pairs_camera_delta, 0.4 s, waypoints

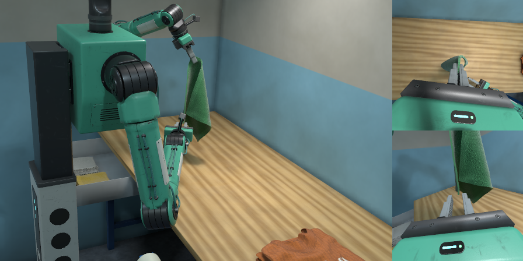R -61 -22 1865, 8 -35 93, 100 7 -6, 24. L -10 -298 1882, 42 78 47, 29 37 -88, 3. Base. Camera 1696, 6 -93 -37

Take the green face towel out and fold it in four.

R: position x=+8 y=-16 z=+55 rotation rx=-0.1 ry=+0.0 rz=+0.0 | L: position x=+0 y=+0 z=+0 rotation rx=+0.1 ry=-0.2 rz=-0.1 grip=-3 | base forward=+0 left=+0 turn_left=+0.0
